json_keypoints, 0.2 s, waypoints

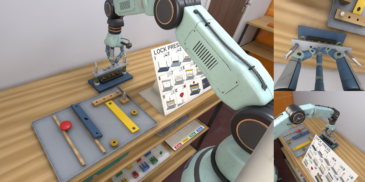R 661 -15 121, -1 3 -100, 27 96 3, 10, tips 0 -12 147, 11 6 147, -11 6 147. Base. Camera -29 428 612, 57 -52 -64, -61 -79 9
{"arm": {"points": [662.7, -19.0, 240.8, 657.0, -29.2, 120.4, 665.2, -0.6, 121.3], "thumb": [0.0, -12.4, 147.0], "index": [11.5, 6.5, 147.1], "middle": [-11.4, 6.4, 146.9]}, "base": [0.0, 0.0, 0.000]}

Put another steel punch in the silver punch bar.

{"arm": {"points": [664.3, -18.9, 234.8, 659.3, -24.5, 114.6, 664.8, -5.3, 115.1], "thumb": [0.0, -8.0, 145.1], "index": [5.2, 2.1, 143.9], "middle": [-6.1, 2.9, 144.4]}, "base": [-0.1, 0.0, 0.000]}
